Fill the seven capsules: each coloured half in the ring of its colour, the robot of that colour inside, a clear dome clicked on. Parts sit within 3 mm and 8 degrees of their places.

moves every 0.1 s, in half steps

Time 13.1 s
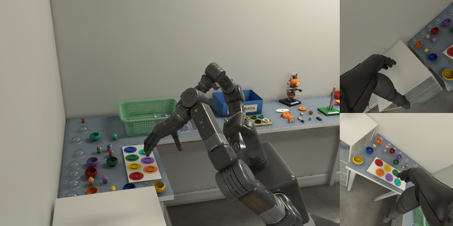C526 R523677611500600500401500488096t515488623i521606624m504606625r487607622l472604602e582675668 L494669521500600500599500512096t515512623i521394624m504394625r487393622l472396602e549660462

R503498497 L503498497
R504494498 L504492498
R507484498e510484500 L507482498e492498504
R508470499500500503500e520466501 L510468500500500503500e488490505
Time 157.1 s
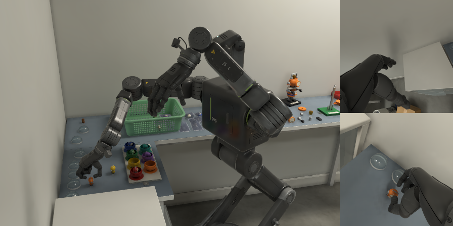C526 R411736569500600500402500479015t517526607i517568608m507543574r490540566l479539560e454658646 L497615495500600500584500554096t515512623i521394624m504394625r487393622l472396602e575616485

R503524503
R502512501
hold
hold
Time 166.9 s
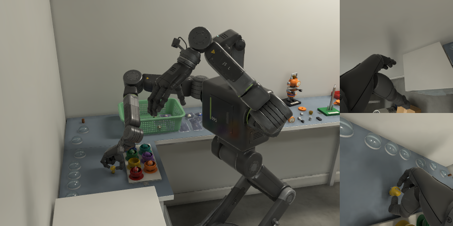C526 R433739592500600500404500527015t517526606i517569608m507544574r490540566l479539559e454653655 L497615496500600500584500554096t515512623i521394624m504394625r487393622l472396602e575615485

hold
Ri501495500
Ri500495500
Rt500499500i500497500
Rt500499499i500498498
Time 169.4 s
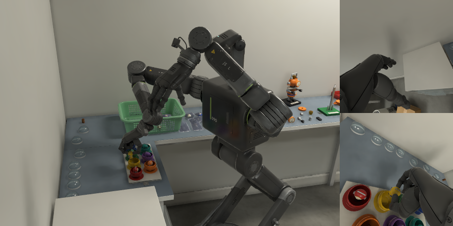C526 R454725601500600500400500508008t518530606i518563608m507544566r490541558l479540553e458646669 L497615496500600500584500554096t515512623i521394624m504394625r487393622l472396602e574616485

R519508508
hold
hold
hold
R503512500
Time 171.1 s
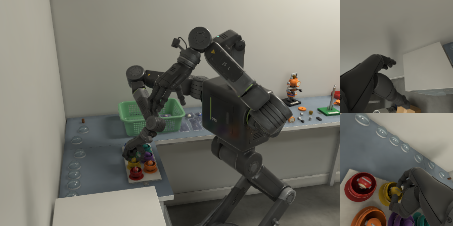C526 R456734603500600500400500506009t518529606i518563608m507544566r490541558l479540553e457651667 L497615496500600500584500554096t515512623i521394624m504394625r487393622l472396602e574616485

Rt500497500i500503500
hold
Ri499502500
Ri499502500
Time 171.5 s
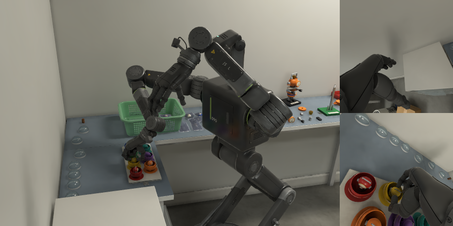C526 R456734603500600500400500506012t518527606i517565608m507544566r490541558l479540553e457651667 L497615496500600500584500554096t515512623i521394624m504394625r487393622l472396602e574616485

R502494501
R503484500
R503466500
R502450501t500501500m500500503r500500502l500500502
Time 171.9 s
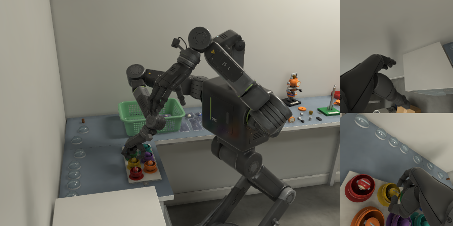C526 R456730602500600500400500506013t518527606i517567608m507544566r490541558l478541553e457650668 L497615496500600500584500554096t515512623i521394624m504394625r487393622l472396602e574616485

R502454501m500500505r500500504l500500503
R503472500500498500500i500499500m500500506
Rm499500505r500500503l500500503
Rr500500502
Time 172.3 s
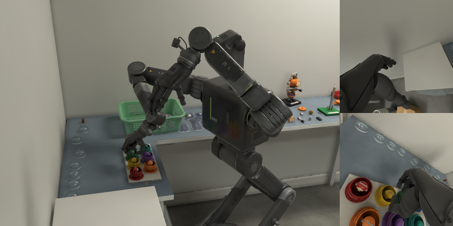C526 R457726602500600500400500505012t518528606i517566608m506543573r490541563l478540557e458647670 L497615496500600500584500554096t515512623i521394624m504394625r487393622l472396602e574616485

Rm500500502r500500502
R502500501m500500501r500500502l500500501
R502502501r500500502
R502506504500498500500
R502514504500496500500l501499501
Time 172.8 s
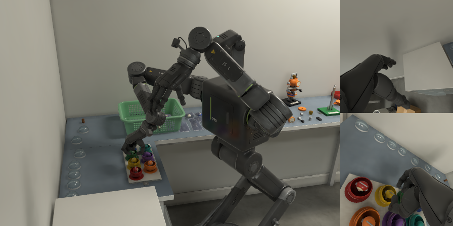C526 R456726603500600500400500505012t518528606i517566608m506543574r490541565l478540558e458648670 L497615496500600500584500554096t515512623i521394624m504394625r487393622l472396602e574616485

R503518503500496500500
R502512501
R502502501500498500500
R502498501
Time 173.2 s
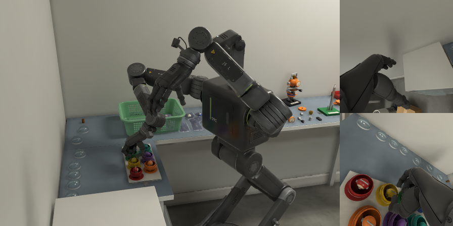C526 R457729603500600500400500503012t518528606i517566608m506543574r490541566l479539559e458649670 L497615496500600500584500554096t515512623i521394624m504394625r487393622l472396602e574616485

hold
hold
R501510498
R501522498500502500500
R502526501e496510486
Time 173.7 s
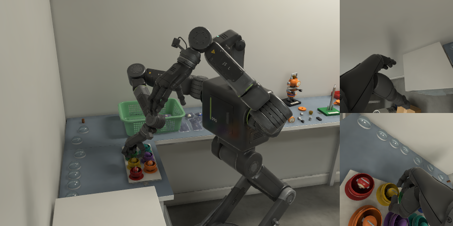C526 R457731603500600500400500503012t518528606i517566608m506543574r490541566l479539559e458650670 L497615496500600500584500554096t515512623i521394624m504394625r487393622l472396602e574616485

R502518501
R502510501
hold
hold
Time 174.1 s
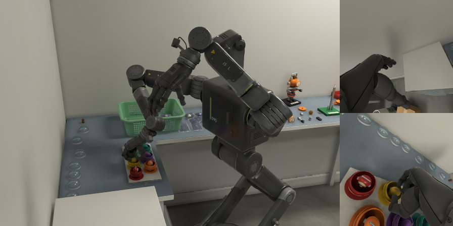C526 R457734603500600500400500503012t518528606i517566608m506543574r490541566l479539559e457651668 L497615496500600500584500554096t515512623i521394624m504394625r487393622l472396602e575616485

hold
Rt500505500i501495500
hold
Ri501495500
Rt500499500i500499499
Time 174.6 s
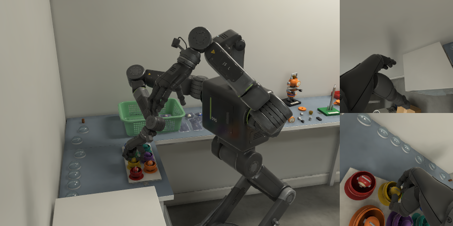C526 R456734603500600500400500503007t518531607i518563609m506543574r490541566l479539559e457651668 L497615496500600500584500554096t515512623i521394624m504394625r487393622l472396602e575616485

R503498500t500499499i500498498m500500499r500500499l500500499
Rm500500498r500500498l500500498
Rt500502499m500500497r500500497
Ri500499500
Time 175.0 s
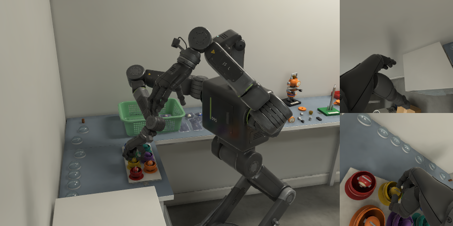C526 R457734603500600500400500503008t518530606i518562607m506543571r490541563l478540557e457651668 L497615496500600500584500554096t515512623i521394624m504394625r487393622l472396602e575616485

hold
Rl501500499
hold
hold
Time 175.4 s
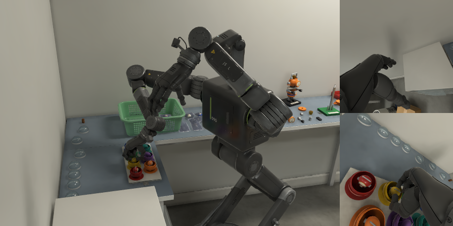C526 R457734603500600500400500503007t518531606i518563608m506543571r490541563l479540556e457651668 L497615496500600500584500554096t515512623i521394624m504394625r487393622l472396602e575616485

R502496501
hold
R501496498
R500498497
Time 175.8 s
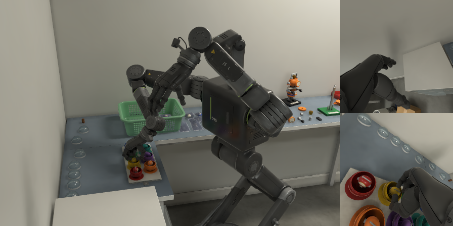C526 R457734603500600500400500503007t518531606i518563608m506543571r490541563l479539556e457651668 L497615496500600500584500554096t515512623i521394624m504394625r487393622l472396602e575616485

hold
hold
hold
Rt500500499i500499500
Rt500500499i500499500
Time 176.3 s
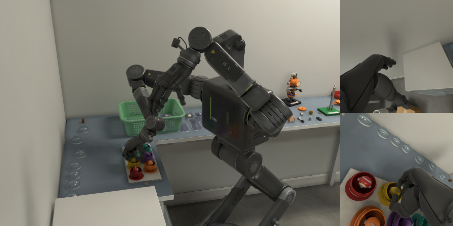C526 R456734602500600500400500503007t518531606i518563608m506543571r490541563l479539556e457651668 L497615496500600500584500554096t515512623i521394624m504394625r487393622l472396602e575616485

Rt500499500i500501500
Rt500498501i500502500
Rt500497501i500503500
Rt500498500m500500501r500500501l500500501
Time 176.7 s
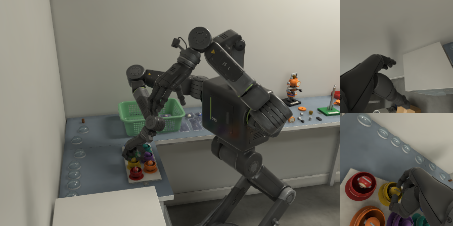C526 R456734602500600500400500503010t518529607i518565608m506543571r490541563l479539556e457651668 L497615496500600500584500554096t515512623i521394624m504394625r487393622l472396602e575616485

Rm500500502r500500502l500500502
Rm500500503
R501492498r500500502l500500502
R501482498
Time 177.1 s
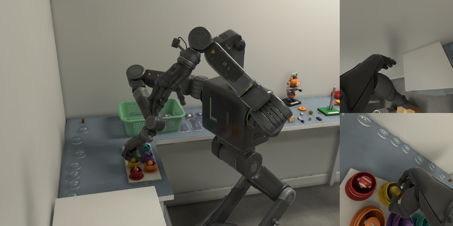C526 R456734602500600500400500503012t518528606i518566608m506543573r490541565l479539558e457651668 L497615496500600500584500554096t515512623i521394624m504394625r487393622l472396602e575616485

R502470501
R502460501r500500501
R502462501
R503478500
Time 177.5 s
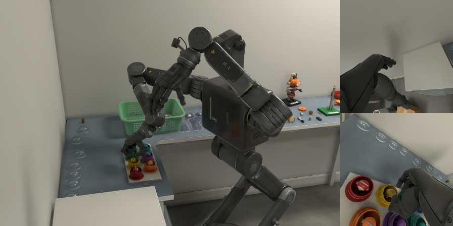C526 R456727602500600500400500503012t518528606i518566608m506543574r490540566l478539559e458648670 L497615496500600500584500554096t515512623i521394624m504394625r487393622l472396602e575616485

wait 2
R502498501
hold
Rt500498505i499504506m500500505
Rt500487514i500516515m499505523
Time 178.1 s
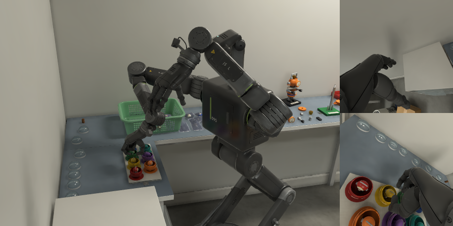C526 R456726602500600500400500503012t518527607i517567610m506543575r490540566l478539559e458647670 L497615496500600500584500554096t515512623i521394624m504394625r487393622l472396602e575616485

Rt499474518i502530517m499527544
Rt499466512i505533509m500552545
Rt500473504i506522501m501556528
Rt498486499i505510498m501535507
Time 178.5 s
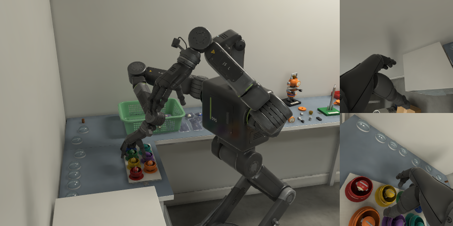C526 R456727602500600500400500503087t517494625i521603625m506588626r490540566l478539559e458647670 L497615496500600500584500554096t515512623i521394624m504394625r487393622l472396602e575616485

Rt498494498m501518499
hold
R500496500t499503501i500497501m500496500
R489488494t500509501i500491501m500488500
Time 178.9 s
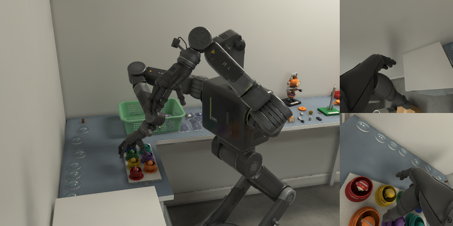C526 R456726602500600500400500503096t515489623i524605624m506604625r490540566l478539559e458647670 L497615496500600500584500554096t515512623i521394624m504394625r487393622l472396602e575616485

R474480484500504500500t500515501i500489501m500487500
R451482472500508500500t500513500i500488500m500489500
R429488460502512501500t500504500i500491500m500495501
R412494450500514503500t500503500i500496500m500497500e488490451
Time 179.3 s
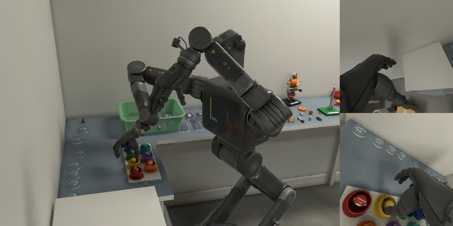C526 R447724598500600501400500508071t515503624i524591626m506590625r490540566l478539559e457646667 L497615496500600500584500554096t515512623i521394624m504394625r487393622l472396602e575616485

R403496445499516502500i500498500m500499500e488492446
R400496445499516502500e490496437
R403496445500516500500
R403494445499516502500
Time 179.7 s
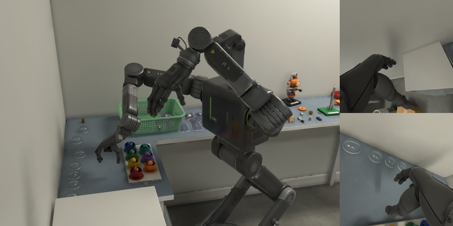C526 R430724588500600501402500517069t515505624i524589626m506589625r490540566l478539559e455644655 L497615495500600500584500554096t515512623i521394624m504394625r487393622l472396602e575615485

R403500445499516502500
R400498445499516502500
R401498444499516502500
R403504448500516503500
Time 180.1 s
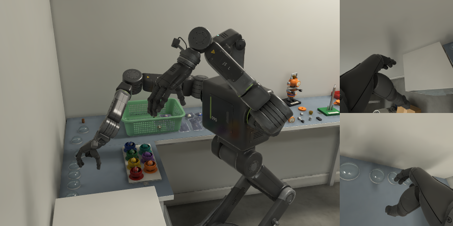C526 R408723575501600500404501530069t515505624i524589626m506589625r490540566l478539559e455648639 L497615495500600500584500554096t515512623i521394624m504394625r487393622l472396602e575615485

R409512450500514503500
R434526464502512501500
R459538477499510502500
R484532492
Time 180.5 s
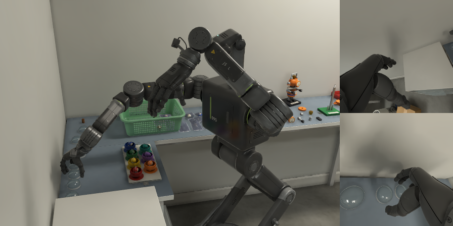C526 R394728567501600501407501538069t515505624i524589626m506589625r490540566l478539559e458657622 L497615495500600500584500554096t515512623i521394624m504394625r487393622l472396602e575615485

R494514501
hold
hold
hold
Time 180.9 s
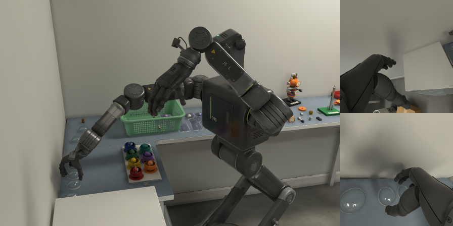C526 R393730567500600500408500539069t515505624i524589626m506589625r490540566l478539559e458658621 L497615496500600500584500554096t515512623i521394624m504394625r487393622l472396602e575615485

R502524501t500505500i500496500m500495500
R502548501502502501500
R503552503t500505500i500496500m500495500
R502534501t500504500i500496500m500495500
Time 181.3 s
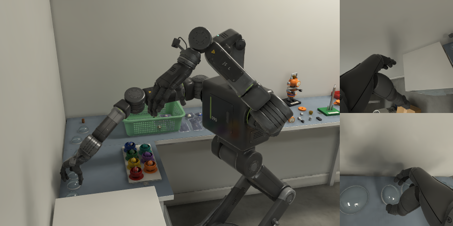C526 R393738567500600501408499539060t515509624i524585626m506584625r490540566l478539559e459663619 L497615495500600500584500554096t515512623i521394624m504394625r487393622l472396602e575615485

R500516503t500504500i500496500m500495500
Rt500504500i500496500m500495500
Rt500499500i500495500m500495500
Ri500495500m500501500
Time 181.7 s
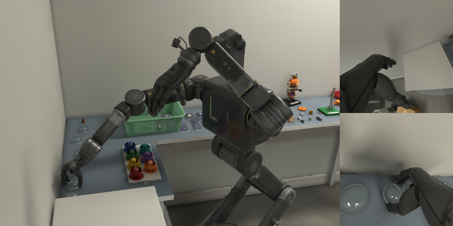C526 R393740567499600501408499539054t515512624i524581626m506580625r490540566l478539559e459665618 L497615495500600500584500554096t515512623i521394624m504394625r487393622l472396602e575615485

Ri500495500m500501500
R503488503t500501500i500499500m500499500
R503472503t501515499i499494499m500492499r500500499l501500499
R509446505t502529496i499488498m500486497r500500497l501500497
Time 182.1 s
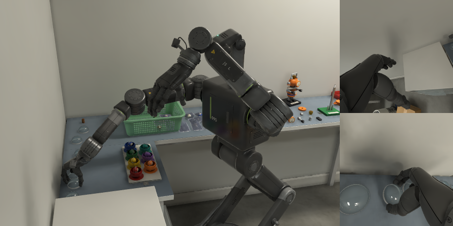C526 R393738567499600501408499539052t515511624i524578626m506578625r490540566l479539559e459663619 L497615495500600500584500554096t515512623i521394624m504394625r487393622l472396602e575615485

R518426510t503538491i498482496m500483495
R536416522500498500500t502536491m500483495r500500497
R558420533498494499500t502536490i498480495m499480494r500500497l500500498
R578438544500492497500l500500498
